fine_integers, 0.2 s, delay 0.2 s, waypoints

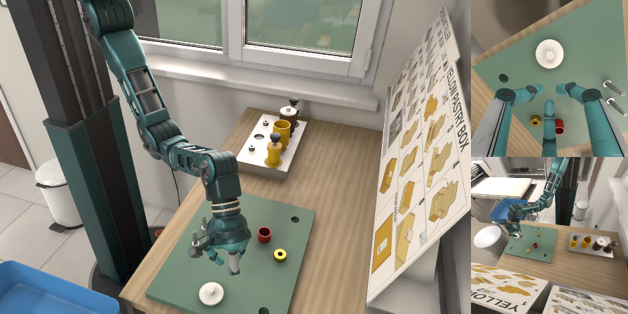R 546 -256 92, 0 0 -100, -65 76 0, 26, tips 0 -21 152, 18 11 152, -18 10 153. Base. Camera 793 -720 810, -35 71 -61, 90 44 -1
54556,-25633,9162,-10828,29443,45,2558,0,-2112,15203,1844,1065,15220,-1807,1043,15271,0,0,0

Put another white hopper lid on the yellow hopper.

52561,-31268,6729,-10564,29591,30,2489,0,-2059,15202,1861,1059,15216,-1797,1037,15275,9,-1,-2
